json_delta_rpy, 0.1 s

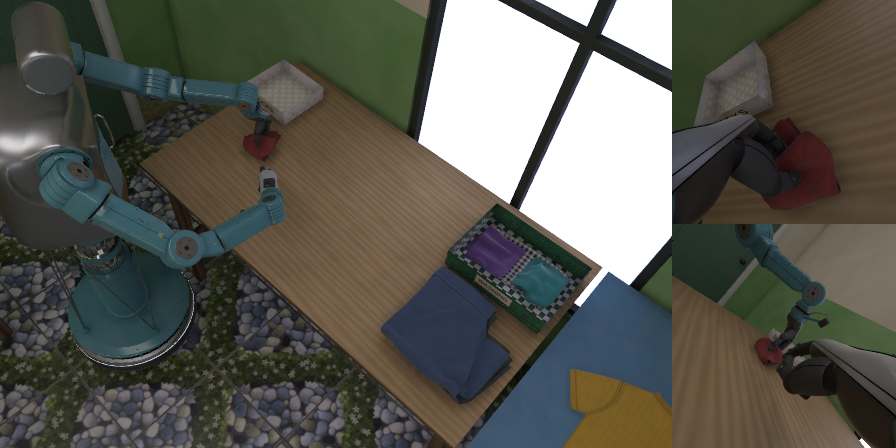R 556 -113 72, 12 42 -90, 24 87 44, 0, tips 33 78 94, 29 110 122, 6 40 64. L 596 119 38, -23 -27 -94, -61 -71 35, 19, tips 15 -30 124, 21 -63 125, 4 -64 125. Base. Camera 304 -1265 1538, 22 53 -82, 94 -35 3

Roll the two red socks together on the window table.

{"left": {"position": {"x": 1.1, "y": 1.1, "z": 0.4}, "rotation": {"roll": 1.0, "pitch": -1.1, "yaw": 0.0}, "grip": 0.28, "thumb": {"thumb_x": 0.3, "thumb_y": 1.5, "thumb_z": 0.1}}}
